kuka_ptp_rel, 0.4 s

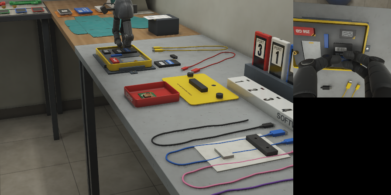R joints -30 127 25 116 -67 24 93, 637 -481 893, -1 1 -100, 71 70 0, 2, tips 0 -13 158, 15 11 160, -15 11 160. Torso joints 499. Base. Camera -637 -1195 1278, 83 41 -37, 44 -90 -1

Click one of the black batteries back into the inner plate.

PTP_REL {A1 0.26, A2 0.19, A3 0.10, A4 -0.15, A5 -0.19, A6 0.41, A7 -0.06}
GRIP(54.8)
SET_thumb({thumb_x 0.0, thumb_y -11.1, thumb_z 1.6})
SET_index({index_x 0.0, index_y 10.5, index_z 1.0})
SET_middle({middle_x 0.0, middle_y 11.0, middle_z 1.0})
